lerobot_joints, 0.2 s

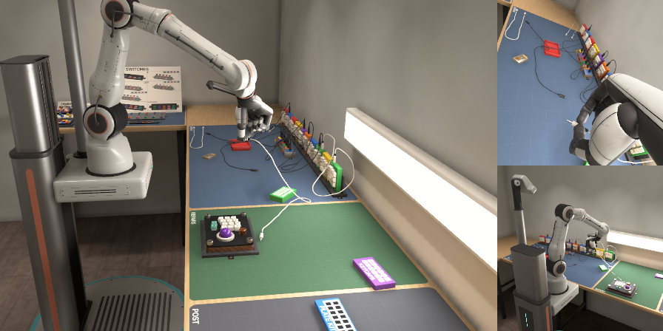R joints 16 8 113 24 70 -114, 536 5 191, -8 5 -100, 54 84 0, 0, tips 25 54 155, 26 76 157, 9 63 91, -14 60 82, -31 58 74. Torso joints 498. Base. Camera 362 -1499 659, 11 93 -35, 99 -12 1
{"j1.pos": 16.4, "j2.pos": 8.4, "j3.pos": 113.5, "j4.pos": 24.3, "j5.pos": 70.1, "j6.pos": -114.4, "grip.pos": 0, "thumb_x.pos": 24.5, "thumb_y.pos": 53.7, "thumb_z.pos": 154.9, "index_x.pos": 26.3, "index_y.pos": 76.0, "index_z.pos": 156.9, "middle_x.pos": 9.3, "middle_y.pos": 63.0, "middle_z.pos": 91.4, "ring_x.pos": -14.0, "ring_y.pos": 60.5, "ring_z.pos": 81.6, "little_x.pos": -31.1, "little_y.pos": 58.2, "little_z.pos": 74.0, "t1.pos": 498.3, "forward.pos": 0.0, "left.pos": 0.0, "turn_left.pos": 0.0}

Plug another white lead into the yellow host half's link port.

{"j1.pos": 8.8, "j2.pos": 4.8, "j3.pos": 116.7, "j4.pos": 23.7, "j5.pos": 66.3, "j6.pos": -112.8, "grip.pos": 0, "thumb_x.pos": 29.5, "thumb_y.pos": 81.7, "thumb_z.pos": 137.9, "index_x.pos": 32.4, "index_y.pos": 52.0, "index_z.pos": 139.9, "middle_x.pos": 9.3, "middle_y.pos": 63.0, "middle_z.pos": 92.0, "ring_x.pos": -14.1, "ring_y.pos": 60.7, "ring_z.pos": 81.3, "little_x.pos": -30.8, "little_y.pos": 59.2, "little_z.pos": 73.4, "t1.pos": 498.3, "forward.pos": 0.0, "left.pos": -0.1, "turn_left.pos": 0.0}
